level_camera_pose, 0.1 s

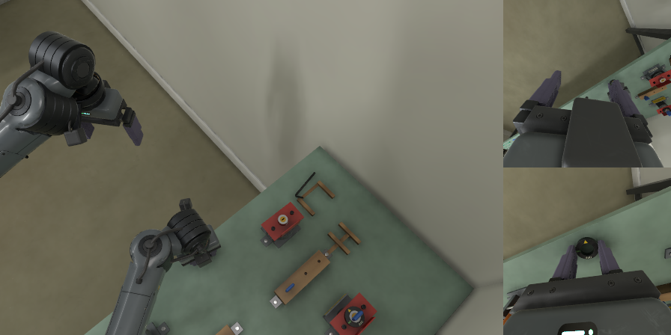R -126 891 194, 0 100 0, 89 0 46, 41. L -282 616 377, 0 100 0, 99 0 -16, 94. Base. Camera 910, 0 90 44, 100 0 0
R469723298500600500589500546041 L429654344500600500599500484094 B500500500

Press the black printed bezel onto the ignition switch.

R469723298500600500589500546002
